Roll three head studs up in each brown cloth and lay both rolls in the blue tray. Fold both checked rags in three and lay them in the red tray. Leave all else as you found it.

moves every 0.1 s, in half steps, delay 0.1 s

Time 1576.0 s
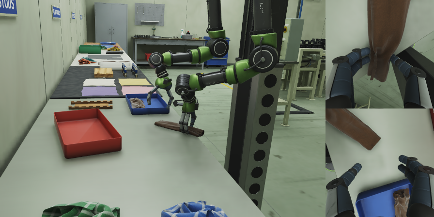C517 R496603609482591463404476488084t500449646i512550647m488550647e572529643 L532621569500600500552501585042t500530645i512471647m488470647e596529524

L520500523500474500500
L519500525500472500500
L519500525502472501500
L518500527502470501500
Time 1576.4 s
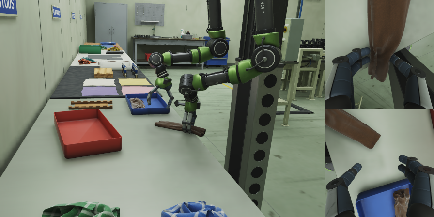C517 R496603609482591463404476488084t500449646i512550647m488550647e572529643 L535621573500600499539501592042t500530645i512470647m488470647e598528521

L520500528502470501500
L518500529500470500500
L518500529500470500500
L516500528500470500500
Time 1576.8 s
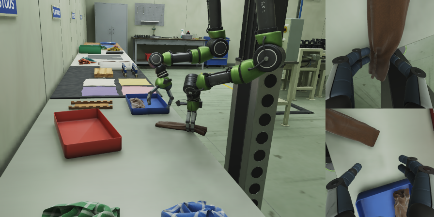C517 R496603609482591463404476488084t500449646i512550647m488550647e572529643 L537621577500600499524501597042t500530645i512470647m488470647e599528518

L515500530502470501500
L515498530502472501500
L513498532502472501500
L513498532500472500500
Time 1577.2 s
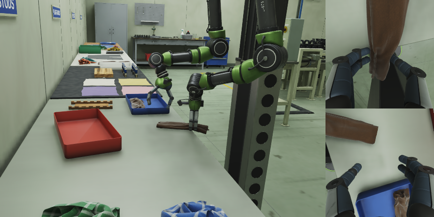C517 R496603609482591463404476488084t500449646i512550647m488550647e572529643 L540620582500600500508501600042t500530645i512470647m488471647e598527514

L510500533500470500500
L510500535500470500500
L510500535502472501500
L510500533502472501500
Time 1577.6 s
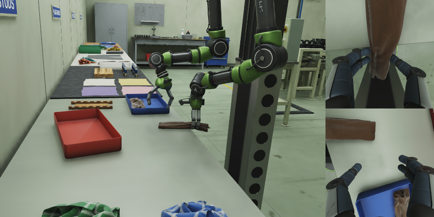C517 R496603609482591463404476488084t500449646i512550647m488550647e572529643 L541620587500600499492501600042t500530645i512470647m488471647e595528512

L508500528502476501500
L505500523500480500500
L503500516
hold
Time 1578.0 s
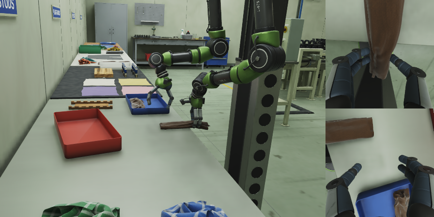C517 R496603609482591463404476488084t500449646i512550647m488550647e572529643 L542620591500600499480501598042t500529645i512470647m488471647e593528512

hold
hold
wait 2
Lt500499500i500502500m500501500
Lt500505500i500496500m500495500
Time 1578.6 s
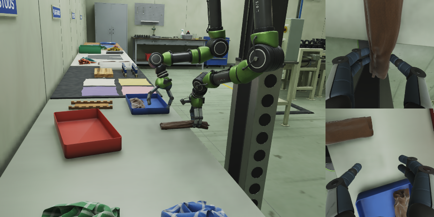C517 R496603609482591463404476488084t500449646i512550647m488550647e572529643 L542620591500600499478501598042t500529645i512470647m488471647e593528512

Lt500511501i500490500m500489500
Lt500513501i500489500m500488500
Lt500509500m500491500
hold
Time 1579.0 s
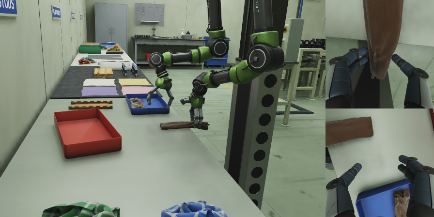C517 R496603609482591463404476488084t500449646i512550647m488550647e572529643 L542620591500600499478501598059t500539646i512462647m488463647e592528512

hold
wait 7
L503502499
L503504499500498500500
L503510499
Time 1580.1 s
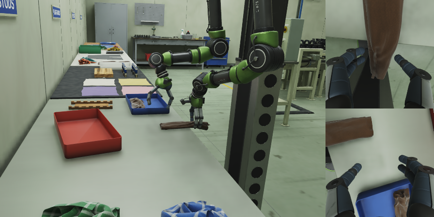C517 R496603609482591463404476488084t500449646i512550647m488550647e572529643 L542621591500600499478501598067t500543645i512459647m488458647e592528512

L502516501500496500500
L502520501500496500500
L502522501500496500500
L502522501500496500500
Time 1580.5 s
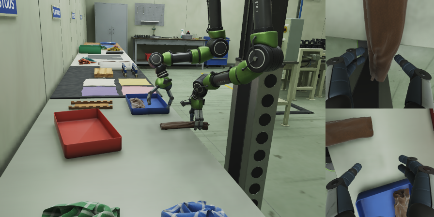C517 R496603609482591463404476488084t500449646i512550647m488550647e572529643 L542623591500600499476501597067t500543645i512459647m488458647e592528513

L500524500500494500500
L502524501
L502524501500494500500
L502522501
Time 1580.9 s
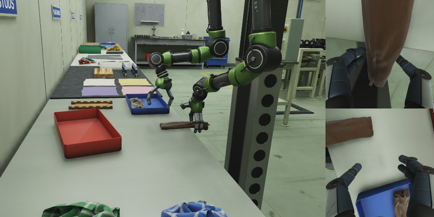C517 R496603609482591463404476488084t500449646i512550647m488550647e572529643 L542627592500600499474501596067t500543645i512458647m488458647e591529514

L502518501500496500500
L500512500
hold
hold
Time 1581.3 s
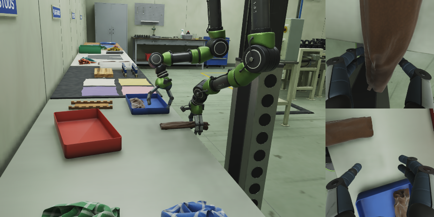C517 R496603609482591463404476488084t500449646i512550647m488550647e572529643 L543630591500600499472501596067t500543645i512458647m488458647e590529515

hold
L502500501
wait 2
Lt500492500i500508500m500508500
Lt500488500i500512500m500512500
Lt500488500i500512500m500512500
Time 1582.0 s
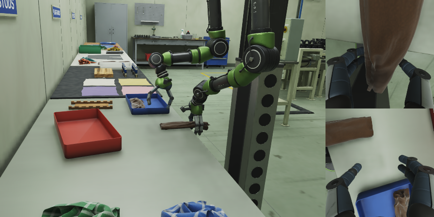C517 R496603609482591463404476488084t500449646i512550647m488550647e572529643 L543630592500600499472501596060t500539645i512462647m488462647e590529515

Lt500488500i500512500m500512500
Lt500488500i500513500m500512500
Lt500488500i500513500m500512500
Lt500488500i500513500m500512500
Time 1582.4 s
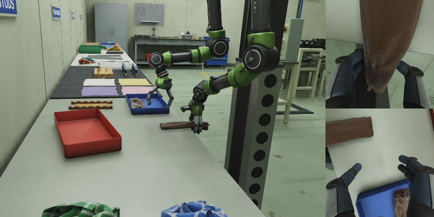C517 R496603609482591463404476488084t500449646i512550647m488550647e572529643 L543630592500600499472501596030t500524646i512477647m488477647e590529515

Lt500497499i500503499m500502499
Lt500490496i500508497m500508497
Lt500497500i500502500m500503500
Lt500492498i500507498m500507499
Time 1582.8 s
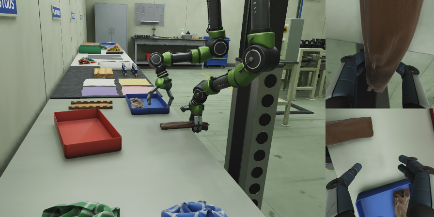C517 R496603609482591463404476488084t500449646i512550647m488550647e572529643 L543630592500600499472501596008t500513644i512488646m488487645e590529515

Lt500488495i500511496m500510497
Lt500501501i500500501m500499501
Lt500497499i500503499m500503499
Lt500492496i500507497m500507497
